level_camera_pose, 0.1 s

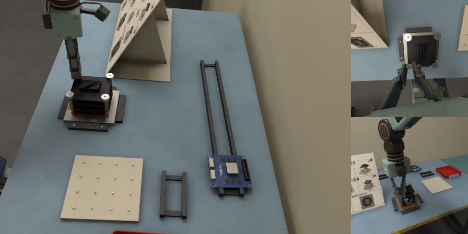R -205 574 683, 0 100 0, 21 0 -98, 17. Base. Camera 675, 7 73 68, 100 -9 0
R449644421500600500521500402017 B500500500

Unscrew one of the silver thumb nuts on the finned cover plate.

R449644421500600500563500422012
